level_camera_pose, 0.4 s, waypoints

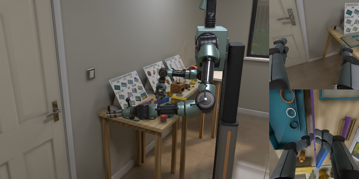R 209 712 1992, -8 100 5, -86 -9 50, 0, tips 0 -7 145, 12 8 146, -12 7 146. L -98 579 1386, -61 32 73, 78 4 63, 126, tips 0 75 145, 12 -74 147, -12 -74 147. Base. Camera 1661, 0 30 95, 100 1 0
R552678748492600505414491550000t500500500i500500500m500500500 L475645596439532573578504563126t500500500i500500500m500500500 B500500500

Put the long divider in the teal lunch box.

R567683734493600505416492554000t500520489i500484493m500485493
